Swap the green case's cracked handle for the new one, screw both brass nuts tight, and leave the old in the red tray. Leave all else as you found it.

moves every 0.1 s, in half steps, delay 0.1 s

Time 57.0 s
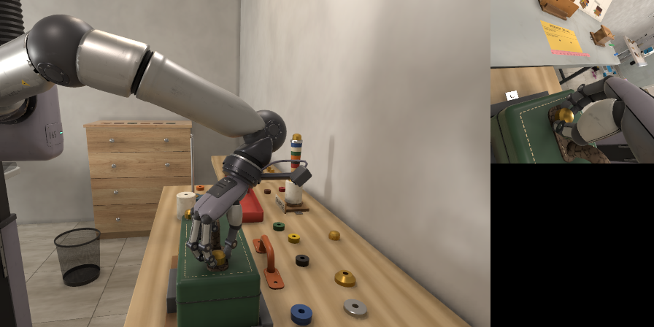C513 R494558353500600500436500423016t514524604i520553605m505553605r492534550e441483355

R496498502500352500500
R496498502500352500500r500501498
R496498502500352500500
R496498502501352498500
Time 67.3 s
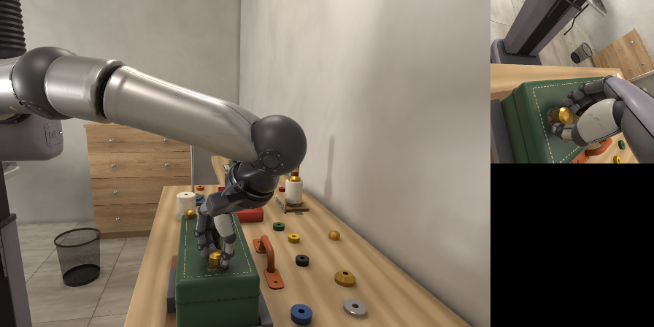C513 R494558353500600500434500575024t513521605i520558605m505558605r492534555e442497352

Rt500505500i500495500m500495500
hold
Rt500501500i500494500m500495500
Rt500504499i500498499m500498499
R499498502t501513496i499495498m500495497r500500498
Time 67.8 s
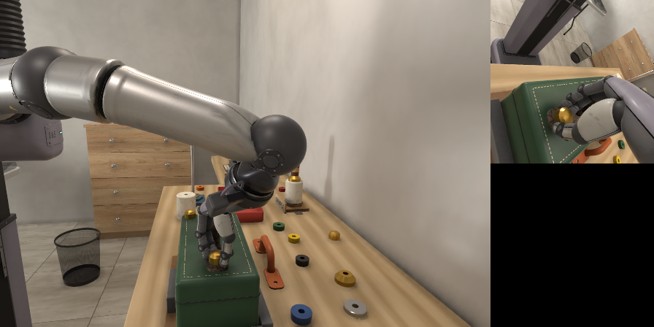C513 R493558353500600500434500575020t513522605i520554606m505554606r492534555e442497352

Rt502521493i498492497m499492496
R499498502500476500500t502523492i498490497m499490496r500500497
R496496502498432499500t502521493i498489497
R498498503498390499500r500500498
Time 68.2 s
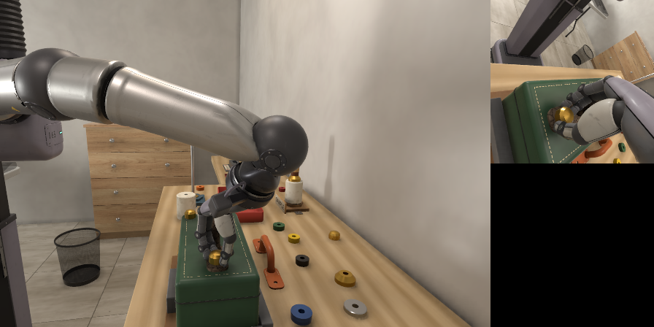C513 R494558352500600500425500566016t513525604i520554605m504554605r492534552e443498354

R498498503498364499500r500500498
R498496503500356500500r500500498
R499496502500352500500
R497496500499352502500r500500498
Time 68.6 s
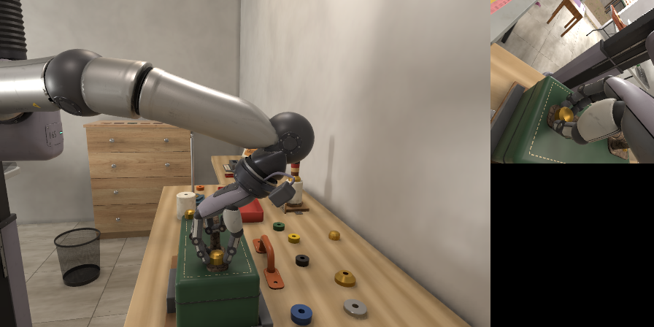C513 R494558353501600500400501496016t514525604i520554605m504553605r492534550e446495360

R497496500499350502500
R497498500500352500500
R497498500500352500500t500521492r500501498
R497496500500352500500
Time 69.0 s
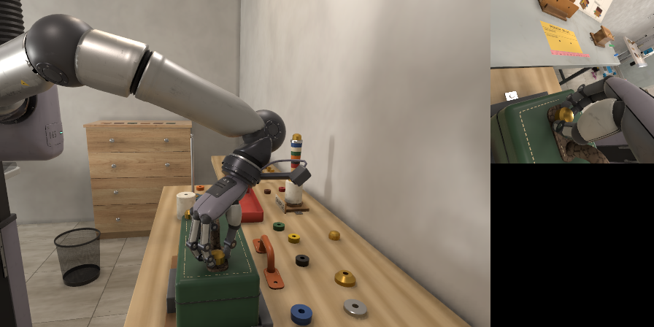C513 R494558353500600500436500423016t514524604i520553605m504553605r492534548e441484355

R497496500500352500500
R497496500500352500500
R496498502500352500500t500521493m501492497r500501500
R496498502501352498500
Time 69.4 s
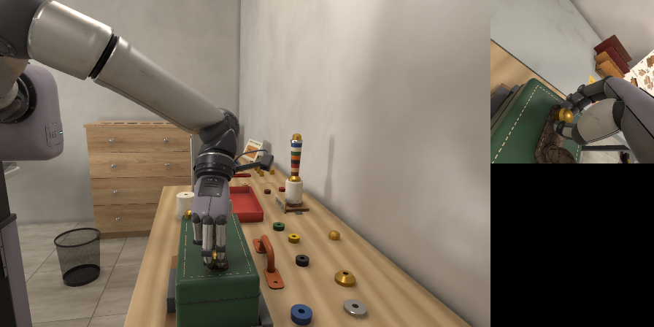C513 R494558352499600500514500401016t513524605i520553605m505552605r492535547e431478344

R496496502501352498500
R498496503501352498500t499522492m500493497
R498498503500352497500
R498498503500376497500
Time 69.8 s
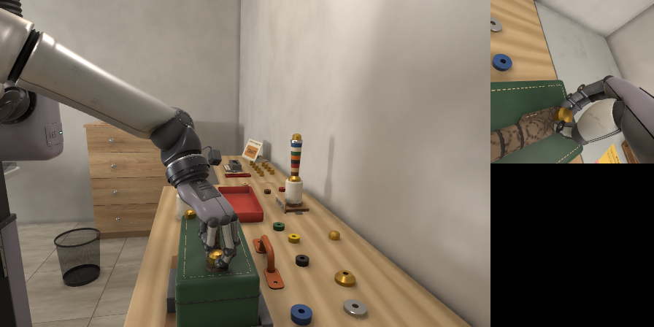C513 R494558352499600501582501443016t514524604i520553606m506553605r492536547e414483330

R498498503498420496500
hold
Rt499520493m499490496
hold
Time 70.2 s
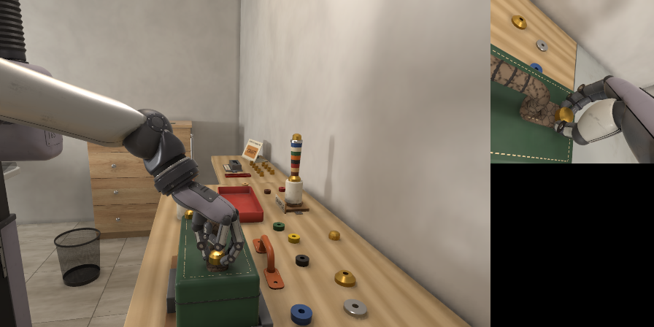C513 R493558353500600499597499475016t512525604i520554606m505554605r492536547e407489325

hold
R500498500502504501500t500515495i499492497m500492497
R500498500502508501500t500505499i500497499m500497499
R500498500500512500500t500499500i500501500m500501500
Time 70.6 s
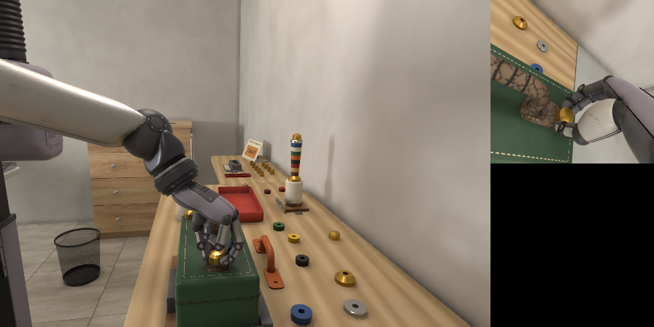C513 R493558353500600500597500474017t512524604i520554605m504554605r492536547e407489325

R499498502500524500500t500498500i500502500m500502500
R497498500500558500500t500498500i499504500m500504500
R497498500499596502500
R499498502500626500500t500499500
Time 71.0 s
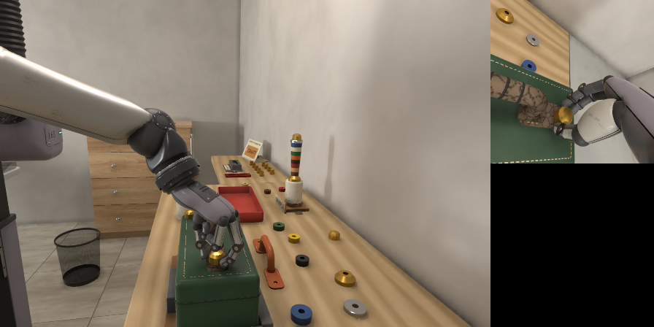C513 R493558352500600500586501449023t512522605i520558606m504558605r492536547e413484328

R502498504500638500500r500499503
R501498506498642499500m501500500r500499504
R501498506498644499500r500498505
R498498506498644499500t501500500
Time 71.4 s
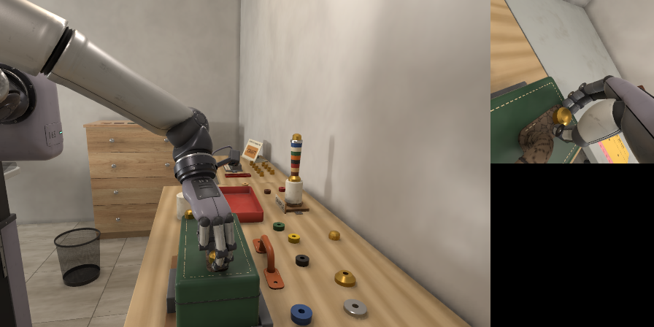C513 R493557352500600500525500403025t512520605i519558606m505558605r492534551e429477342

R498500506500644500500r500500502
R498500506500644500500t501501500
R499498504499644502500
R499498504499644502500
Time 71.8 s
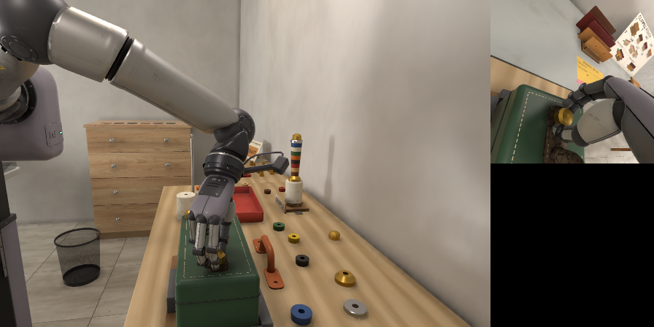C513 R494558352500600500447500415025t512521605i519558606m505558605r492534553e440482354

R498498503500644500500r500500501
R498498503500644500500
R498498503501644498500i500499500
R499498502500644500500r500500501
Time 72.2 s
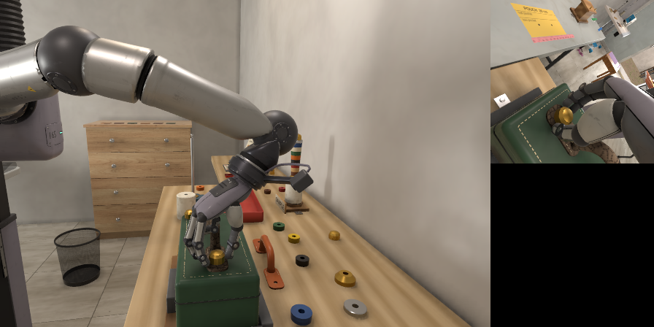C513 R494558353500600500402500480024t512521605i519558606m505558605r492534554e446492360

R497498500500644500500
R497496500502642501500
R497496500502636501500r500499501
R497494500502600501500
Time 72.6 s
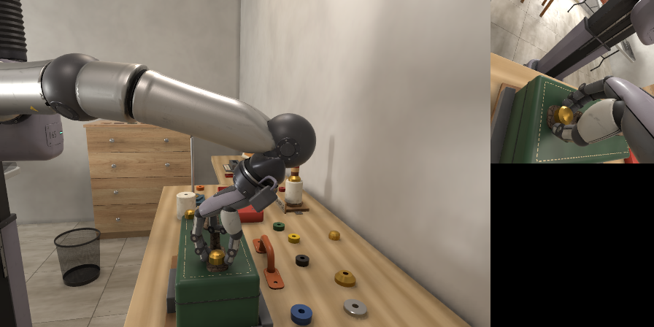C513 R494558353500600500417500556024t512521605i519557606m505558605r492534555e444498356

hold
hold
hold
R499498502
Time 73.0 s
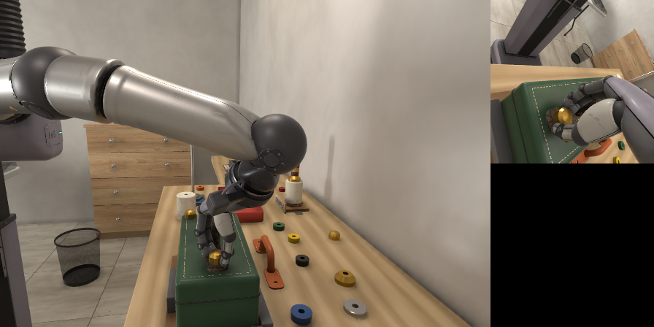C513 R494558353500600500434500575024t513521605i519557606m505558605r492533555e442497352

hold
Rt500506500i500494500m500494500
hold
Rt500501500i500494500m500494500
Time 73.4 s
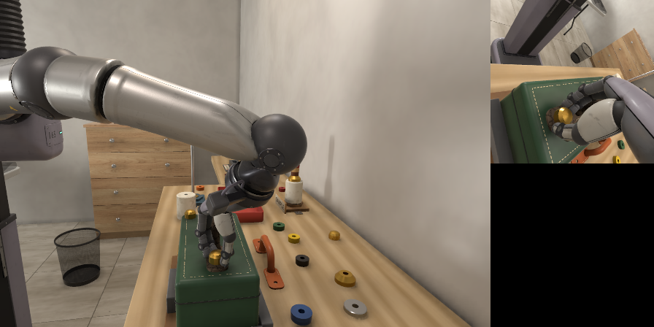C513 R494558353500600500434500575019t512523605i520555606m505554606r492533555e442497352

Rt500503499i500497499m500499499
Rt501512497i499494498m500496498r500501499
Rt502520494i499491497m499493497r500500497
Rt503524491i498488496m499490496
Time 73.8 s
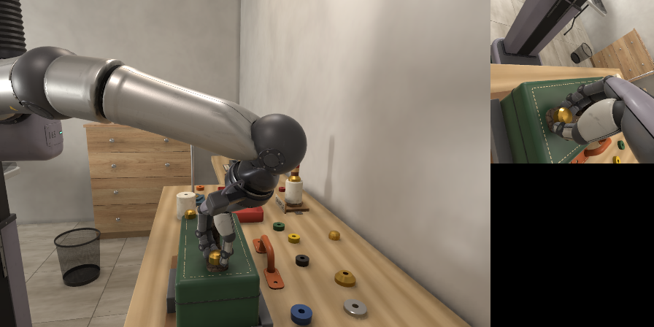C513 R494558353500600500434500575017t512524605i520554606m505553605r492534554e442497352

Rr500500498
R498498503500476500500t503522492i498488496r500500498
R498498503498432499500r500500498
R498498503498390499500r500500498
